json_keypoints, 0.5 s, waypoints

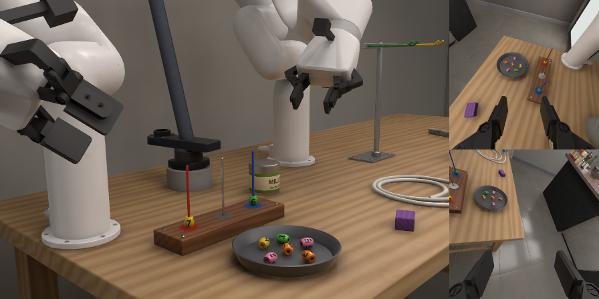R 365 -525 229, 49 64 -59, 86 -29 41, 89. L 303 7 210, 8 -77 -63, -98 -18 9, 52. Camera 749 -803 301, -62 76 -20, 78 62 -2
{"right": {"points": [305.8, -601.8, 300.1, 317.7, -509.4, 207.0, 412.0, -540.5, 252.0]}, "left": {"points": [293.3, 99.7, 285.3, 268.2, 0.5, 213.2, 338.4, 13.3, 206.7]}}

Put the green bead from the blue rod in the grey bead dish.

{"right": {"points": [305.7, -601.7, 300.3, 317.7, -509.3, 207.0, 412.0, -540.4, 252.0]}, "left": {"points": [200.3, 4.1, 206.8, 202.0, -72.1, 109.7, 255.5, -48.9, 109.9]}}
